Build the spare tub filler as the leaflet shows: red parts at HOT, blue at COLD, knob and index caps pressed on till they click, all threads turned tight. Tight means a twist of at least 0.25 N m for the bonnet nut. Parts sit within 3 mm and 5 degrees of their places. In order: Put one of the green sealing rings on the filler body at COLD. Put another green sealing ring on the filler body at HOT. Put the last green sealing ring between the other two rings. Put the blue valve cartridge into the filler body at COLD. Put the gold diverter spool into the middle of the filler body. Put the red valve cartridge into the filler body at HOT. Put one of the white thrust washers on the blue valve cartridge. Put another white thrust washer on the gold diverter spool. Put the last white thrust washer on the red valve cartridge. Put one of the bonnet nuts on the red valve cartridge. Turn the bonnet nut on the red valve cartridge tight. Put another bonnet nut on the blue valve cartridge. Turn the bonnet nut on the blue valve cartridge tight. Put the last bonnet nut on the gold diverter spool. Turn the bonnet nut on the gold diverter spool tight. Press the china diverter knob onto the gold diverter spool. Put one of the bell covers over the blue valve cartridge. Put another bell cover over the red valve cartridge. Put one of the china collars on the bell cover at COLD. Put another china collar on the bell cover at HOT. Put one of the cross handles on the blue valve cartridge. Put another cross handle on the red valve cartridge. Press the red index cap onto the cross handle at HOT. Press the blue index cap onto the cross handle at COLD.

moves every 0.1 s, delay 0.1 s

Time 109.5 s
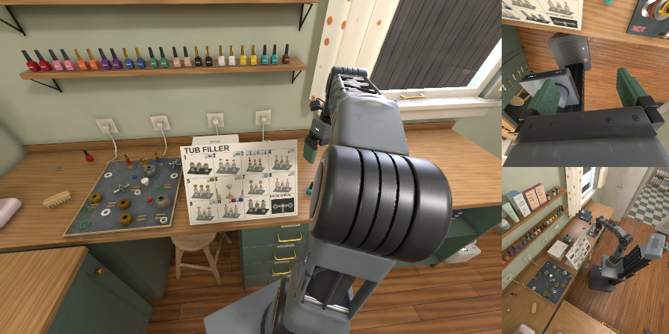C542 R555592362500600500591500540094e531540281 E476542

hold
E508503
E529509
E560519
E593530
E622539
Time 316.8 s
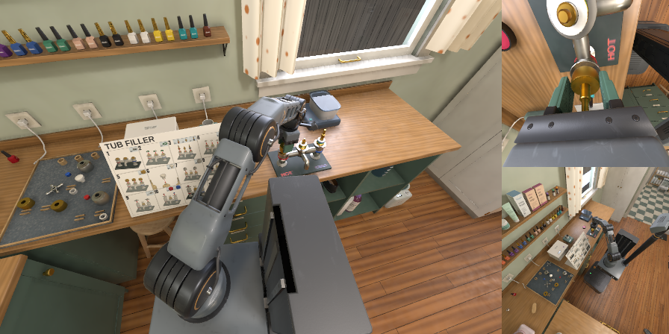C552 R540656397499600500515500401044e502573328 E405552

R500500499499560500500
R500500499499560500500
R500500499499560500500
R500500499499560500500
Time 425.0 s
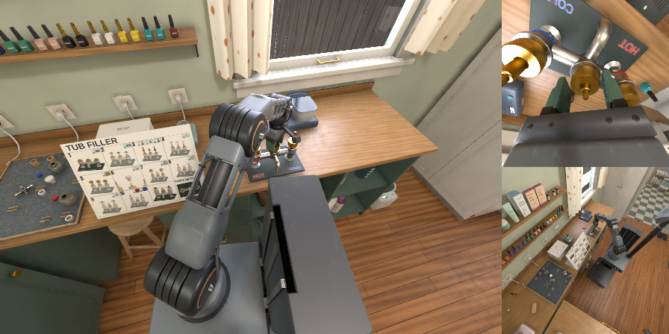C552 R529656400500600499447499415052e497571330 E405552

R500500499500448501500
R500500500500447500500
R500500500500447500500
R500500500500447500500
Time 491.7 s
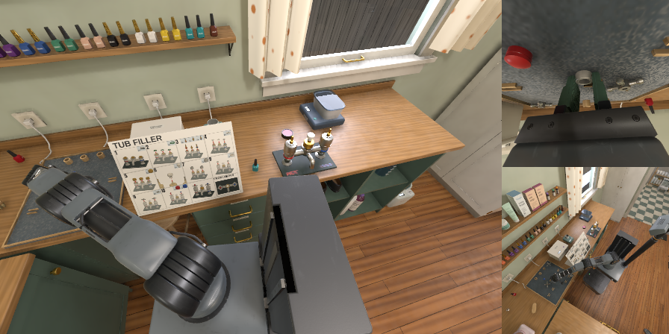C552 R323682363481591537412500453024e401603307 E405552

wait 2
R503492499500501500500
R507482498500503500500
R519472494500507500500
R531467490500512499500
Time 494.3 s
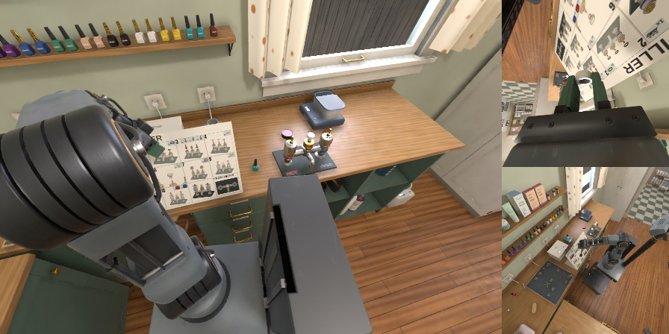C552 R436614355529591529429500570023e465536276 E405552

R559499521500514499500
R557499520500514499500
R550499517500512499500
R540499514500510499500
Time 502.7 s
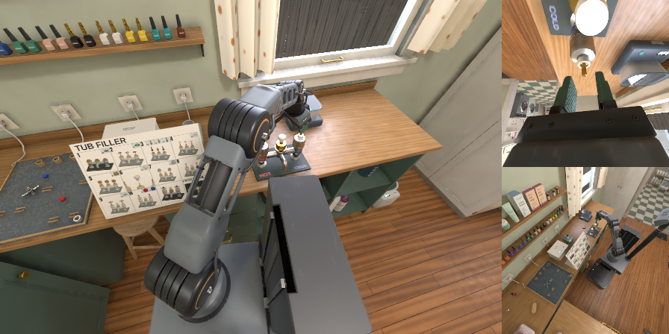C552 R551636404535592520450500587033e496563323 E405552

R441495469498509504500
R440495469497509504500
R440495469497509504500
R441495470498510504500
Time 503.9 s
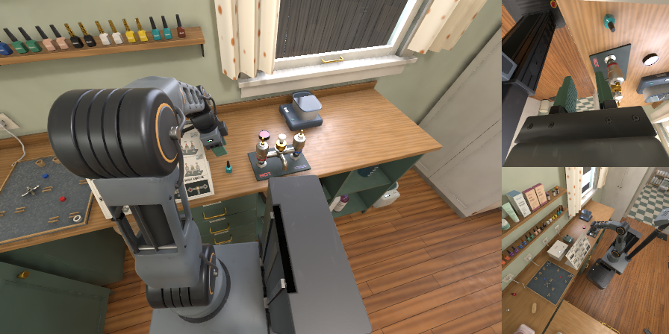C552 R475628366524597503489500599033e468538290 E405552

R439499470499510505500
R439502471499510505500
R439504471499509505500
R439506472500509505500
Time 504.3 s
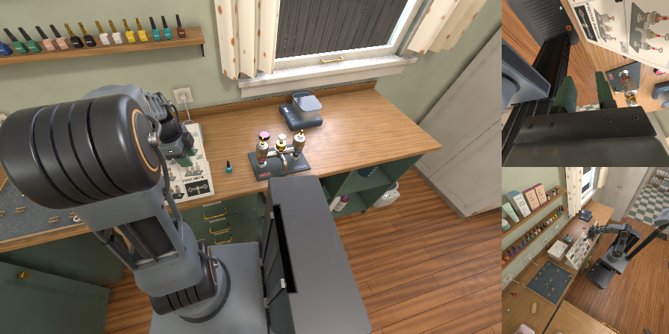C552 R450627353518598499503500600033e465537283 E405552

R439509472500509504500
R439512472500509504500
R439514473500508505500
R440516473500508505500
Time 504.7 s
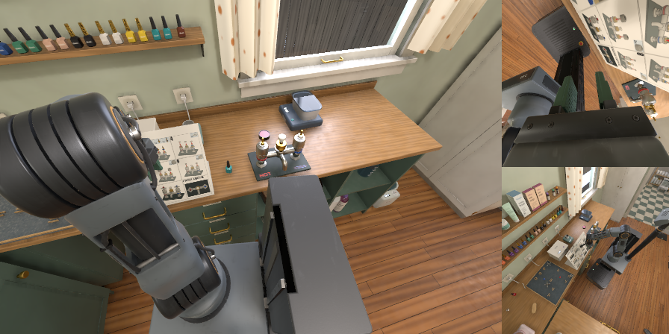C552 R424631342513599498516500599033e460537283 E405552

R440518473500508504500
R440520474501508504500
R440520475501508505500
R439520478500508505500
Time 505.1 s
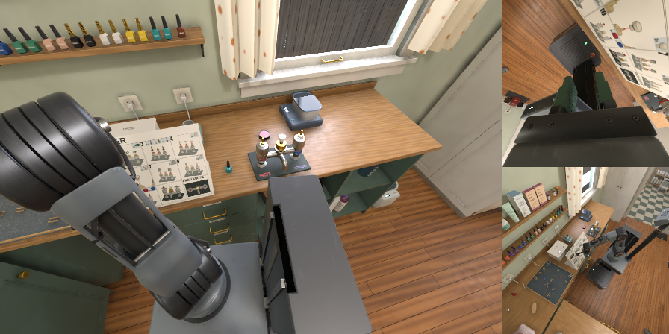C552 R399638330508600498527499596033e449540286 E405552

R438520481500508504500
R436522485501507503500
R436522491501506503500
R437522500501504503500
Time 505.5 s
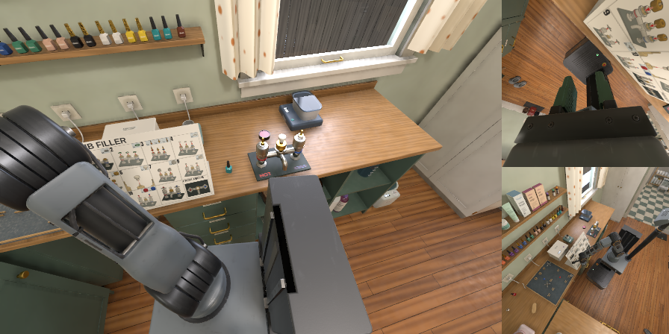C552 R374646322503600499538500593033e433548289 E405552

R438523509500502502500
R445529515
R454536517
R468540513
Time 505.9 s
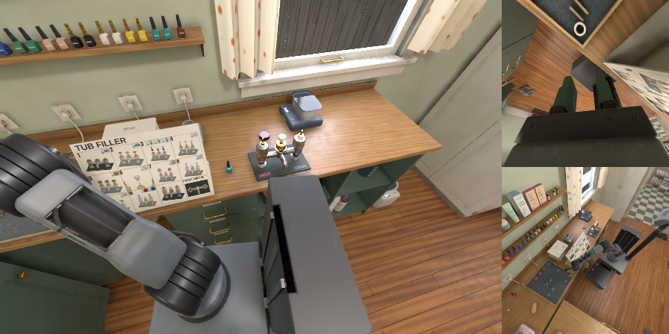C552 R349656325502600499541500591033e415564295 E405552

R481539507
R491531503
R496521502
R498510501
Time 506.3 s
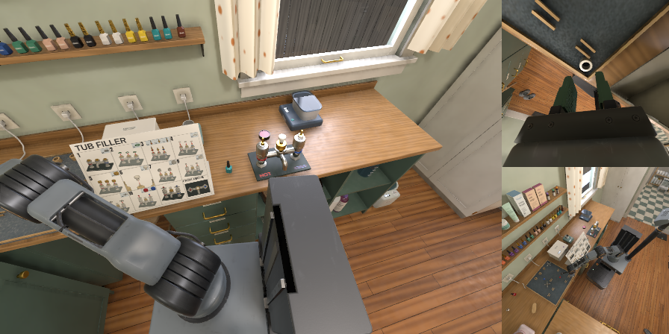C552 R339672329502600499541500591033e406579298 E405552

hold
hold
hold
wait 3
R500509501
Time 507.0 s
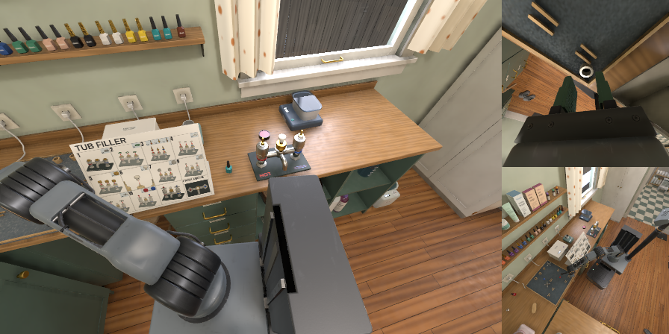C552 R339674329501600499541500591033e405581299 E405552

R500517502
R500519502500501500500
R500515501
R501509500
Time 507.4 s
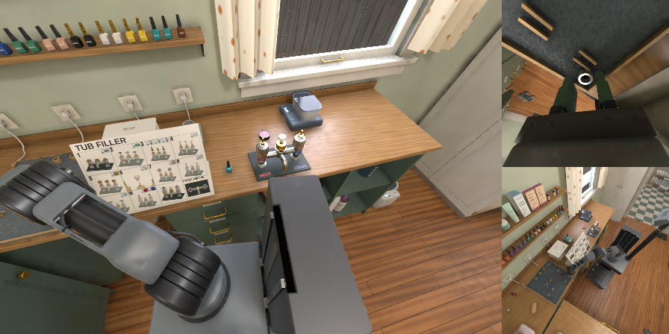C552 R339679330501600499541500591033e404584300 E405552

hold
hold
R500500500500500500467
hold
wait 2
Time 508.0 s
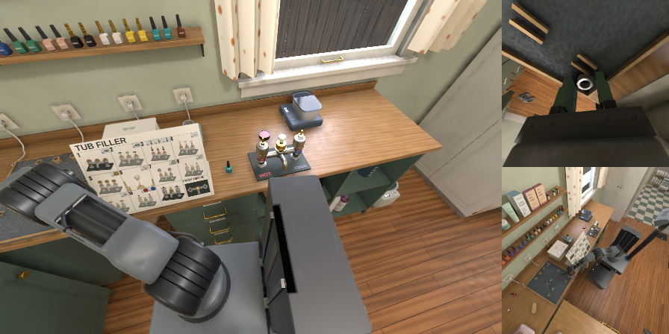C552 R339682330501600499542500591033e403586300 E405552

hold
hold
hold
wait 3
R500490500
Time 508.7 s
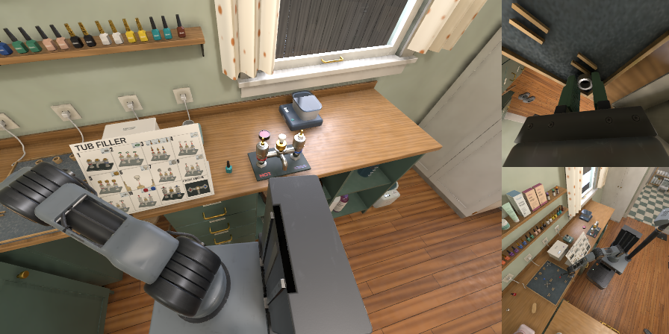C552 R339682330501600499542500591023e403586300 E405552

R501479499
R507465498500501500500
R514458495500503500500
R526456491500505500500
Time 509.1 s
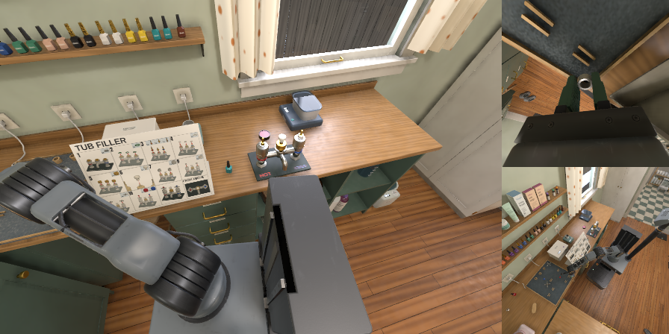C552 R340674329501600499543500590023e406579299 E405552

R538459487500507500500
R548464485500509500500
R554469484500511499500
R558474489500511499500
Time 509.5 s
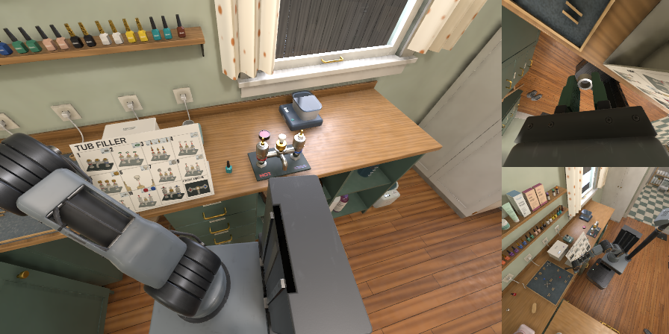C552 R355656324499600500551500586023e419559294 E405552

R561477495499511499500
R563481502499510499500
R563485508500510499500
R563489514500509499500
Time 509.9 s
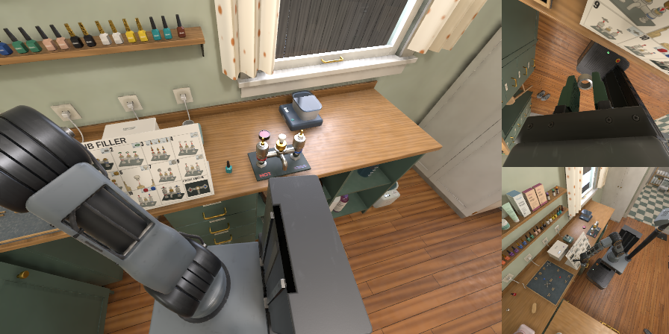C552 R380646321500600500564501577024e438544288 E405552

R562491519500508499500
R562493524500508499500
R561495526500508499500
R560497528500508499500
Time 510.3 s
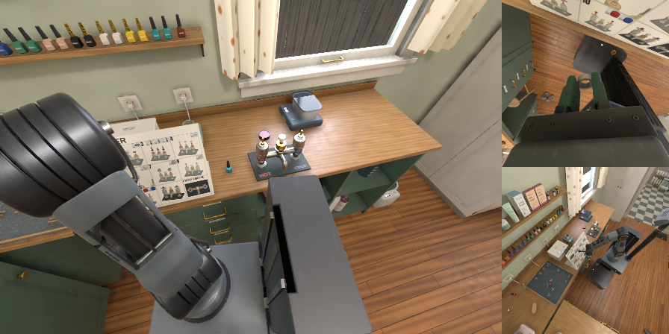C552 R406642329500600499573501568023e455538284 E405552

R559497530500508499500
R558497531500507499500
R558497532500507499500
R557497534501507499500
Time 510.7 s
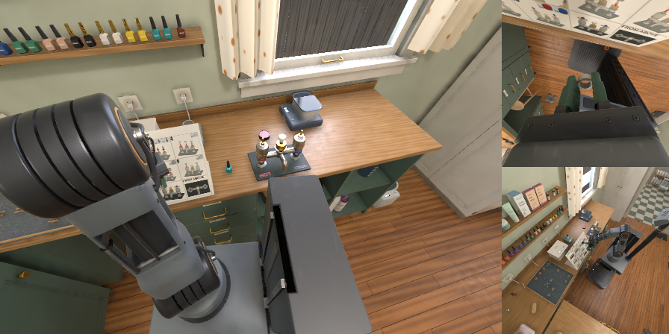C552 R428641339499600499580501561023e463537283 E405552

R557498535501507499500
R556498536500506499500
R555498538500506499500
R555498539500506499500
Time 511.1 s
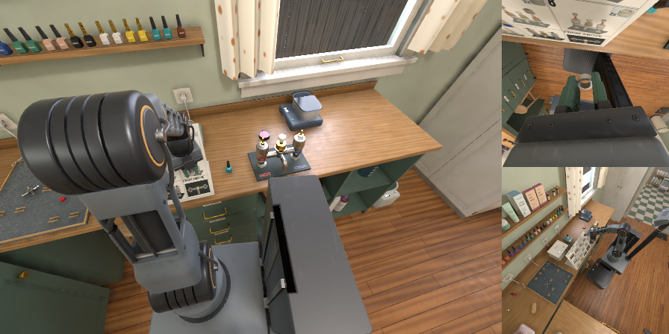C552 R455639355499600499586501552023e466538288 E405552

R555498539500506499500
R554498540501506499500
R553499541501506499500
R553499540500506499500
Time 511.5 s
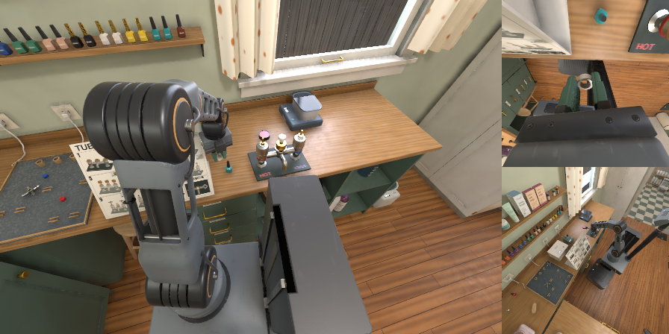C552 R478638371499600499590501544023e472542300 E405552

R551499538500506499500
R545499533501505500500
R536499527501504500500
R526499519501503499500
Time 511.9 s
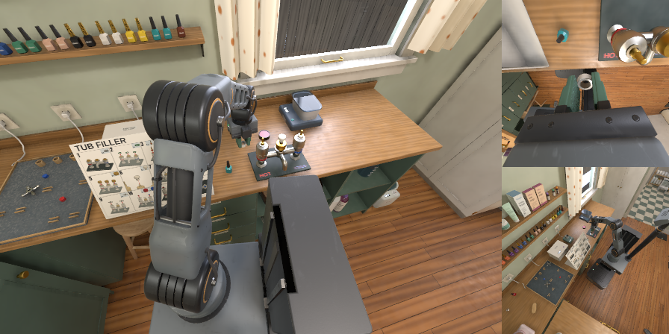C552 R498638386499600499593501536023e480550313 E405552

R517500513500502499500
R508500506
hold
R500500500
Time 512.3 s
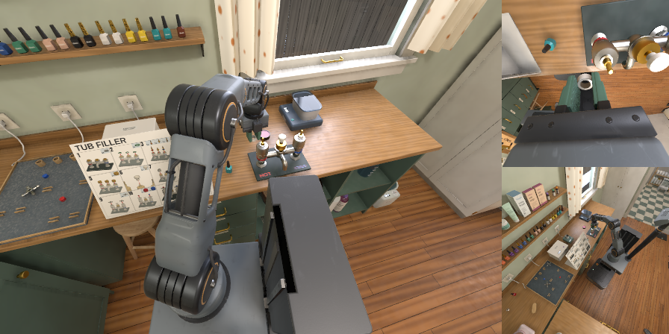C552 R506638392499600499594501534023e484554318 E405552

hold
hold
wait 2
R508500503
R516501507
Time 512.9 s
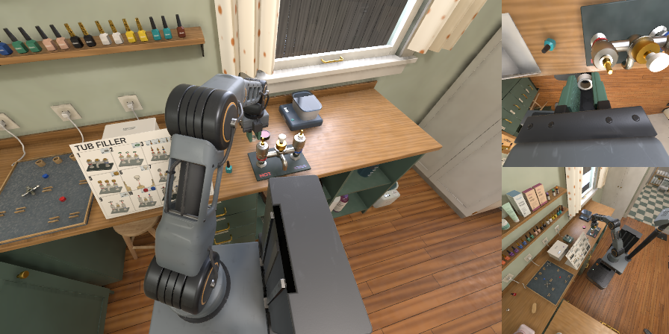C552 R507638392500600499594501534023e484554318 E405552

R522502509
R522503508
R515510505
R506518503500502500500
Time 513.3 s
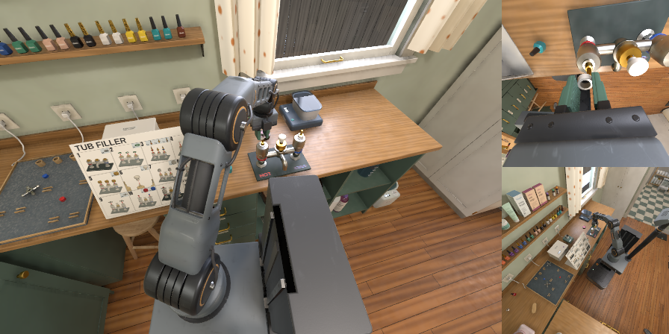C552 R515639395499600499594501534023e488558321 E405552

R501517501501508500500
R500511500500515500500
R500506499500521500500
R500505500500523500500
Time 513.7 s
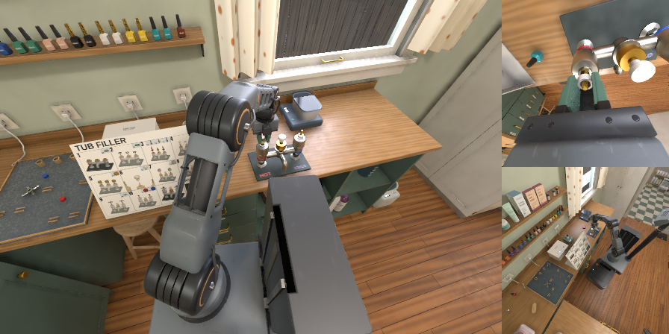C552 R516645396499600499598501518023e489560323 E405552

R500504500500520500500
R500503500500516500500
R500502500500509500500
hold
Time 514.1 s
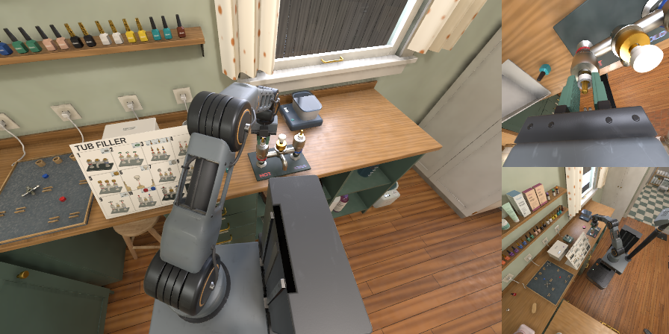C552 R516647396499600499600501493023e489561324 E405552

hold
hold
R499503500
R499506499500500500513
R500505499
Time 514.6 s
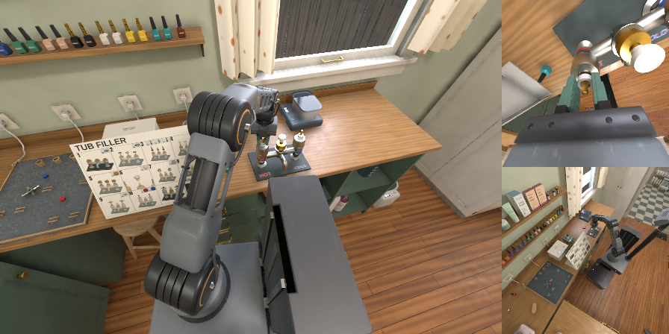C552 R516648396499600499600501490023e489561324 E405552

hold
hold
hold
hold
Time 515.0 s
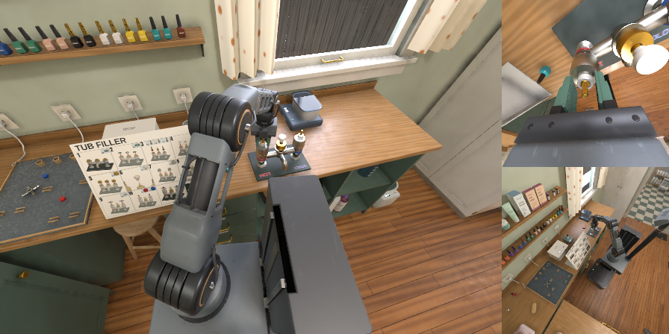C552 R516649396499600499600501490036e490562324 E405552

hold
hold
R500491500
R498480500500500500540
R489471500500497500540
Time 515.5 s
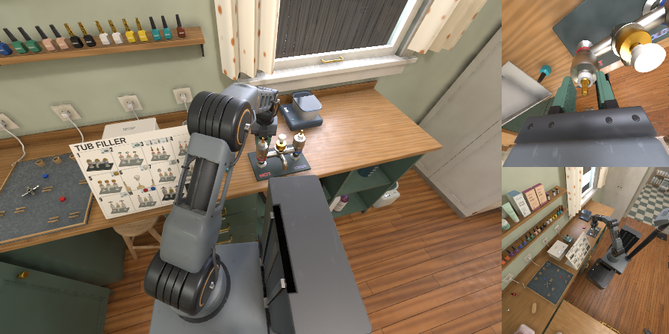C552 R516646395499600499600501490036e489561324 E405552

R478468500500493500540
R464466500500488500540
R454465500500484500540
R449464500500483500540
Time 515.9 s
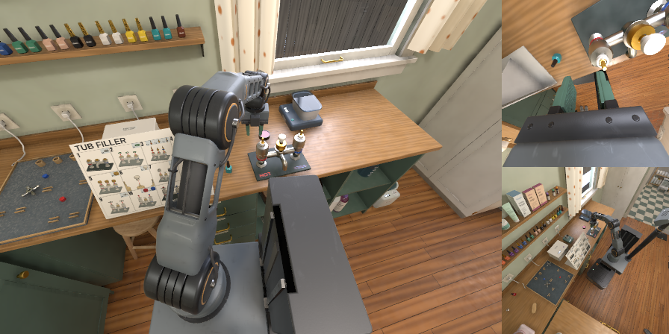C552 R505632396499600500600501503036e484555319 E405552

R448465500500483500540
R449466500500483500540
R451467500500484500534
R458471500500487500500
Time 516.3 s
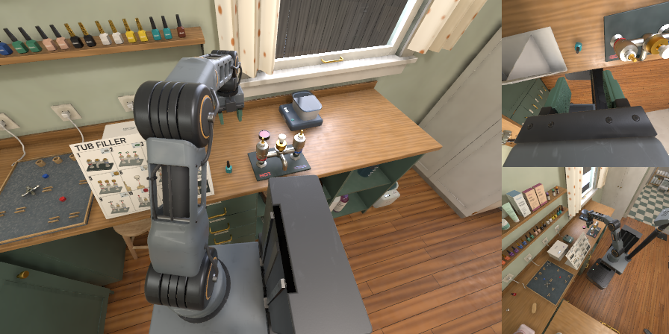C552 R483617396500600500596500528059e475550314 E405552

R466477500499489500500
R477484500499492501500
R485491500500495501500
R493496500
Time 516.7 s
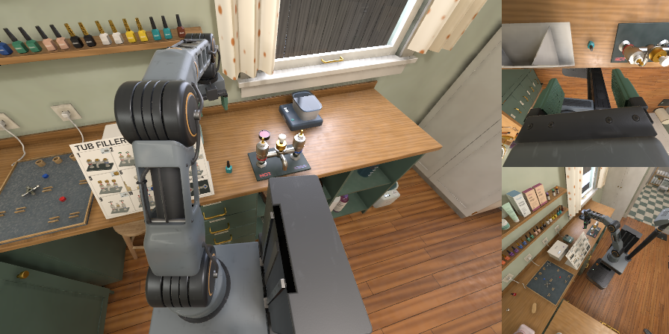C552 R470608396500600499591500542079e470548312 E405552

hold
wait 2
R500500500
B502500500
B510500500
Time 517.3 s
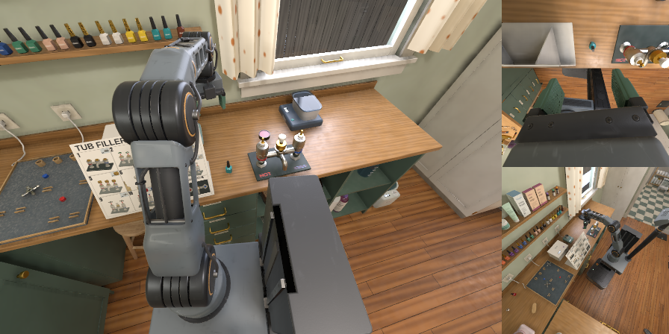C552 R469608396500600499590501543079e469548312 E405552

B522500500
B533500499
B543500499
B552500499
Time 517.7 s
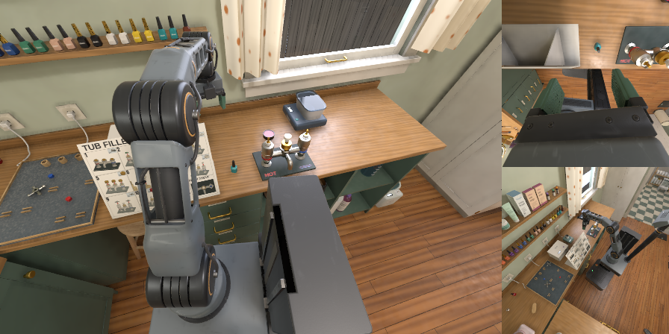C552 R469608396499600499590501543079e469548312 E405552

B559500499
B564500499
B566500499
B567500498
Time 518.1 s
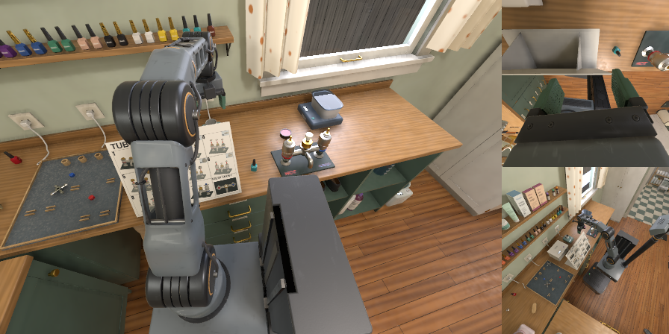C552 R469608396500600499590501543079e469548312 E405552

B566500498
B562500498
B556500498
B549500499
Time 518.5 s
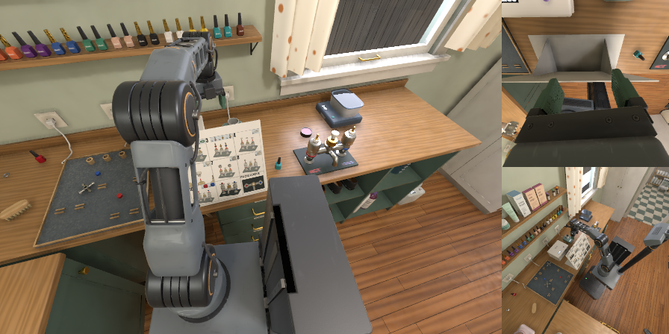C552 R469608396500600499590500543079e470548312 E405552

B541500499
B530500499
B518500499
hold
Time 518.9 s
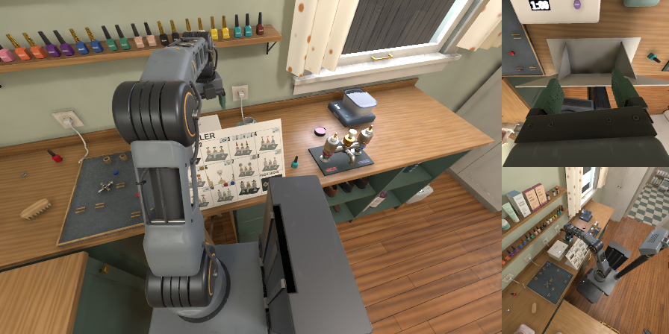C552 R469608396500600499590500543079e470548312 E405552

hold
R499500500 B500500500
R489500499500498500500
R477501497500496500500
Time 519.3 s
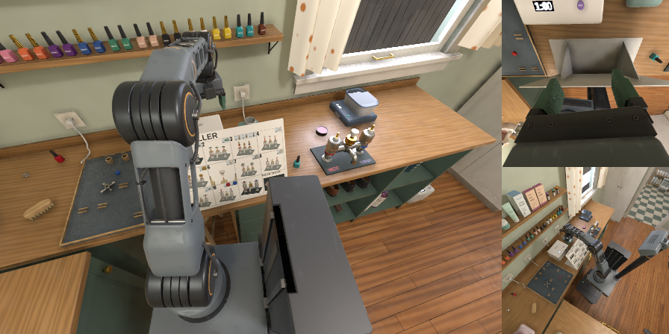C552 R468608396500600499590501543079e469548312 E405552

R463502495500494500500
R449503493500492500500
R438504492500490500500
R435505491500489500500
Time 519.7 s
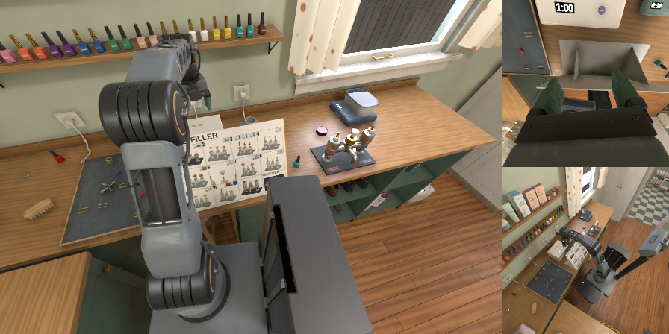C552 R454608394500600499586500550079e464548311 E405552

R435510491500489500500
R436517491500490500500
R440526490500491501500
R444534489500491501500
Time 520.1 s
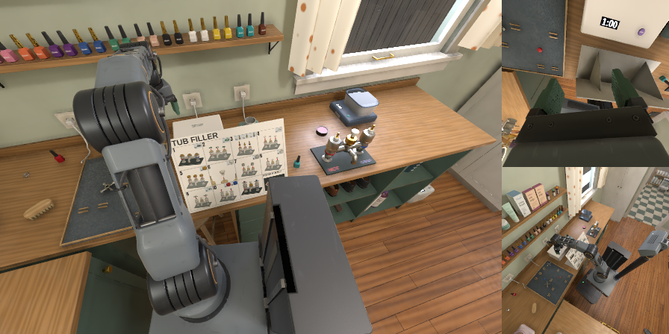C552 R426613391501600499577500563079e454550312 E405552

R448540487500492500500
R451543486500493500500
R452544484500494501500
R452543482500495501500
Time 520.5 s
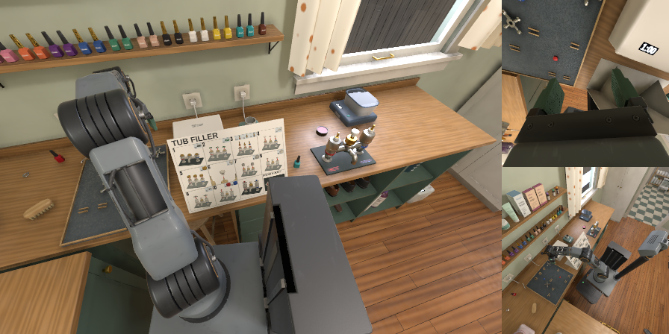C552 R403629385501600499569500572079e443556315 E405552

R451542480500495501500
R451541480500495501500
R451541479500496500500
R452541479500496500500
